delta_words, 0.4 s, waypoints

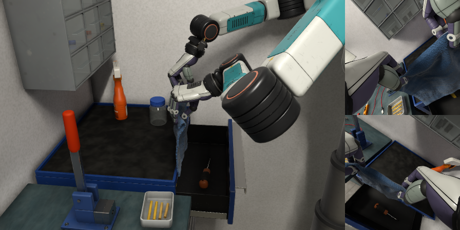R 30 425 981, 20 95 -22, -96 23 13, 0, tips 14 40 123, 20 53 121, 4 51 125, -12 48 119, -28 50 106. L 5 434 842, -30 95 5, 94 31 -12, 0, tips 15 -39 122, 19 -53 120, 5 -51 124, -13 -48 119, -28 -50 106. Camera 765, -1 45 89, 100 2 0

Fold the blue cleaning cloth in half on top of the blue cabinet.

R left 43 down 8 away 5 tipaway 1 tipleft 11t503521490i500489496m500491496r500500500l500500500 L left 38 down 9 away 5 tipaway 1 tipleft 9t504469484i501517493m500510495r500500500l500500500
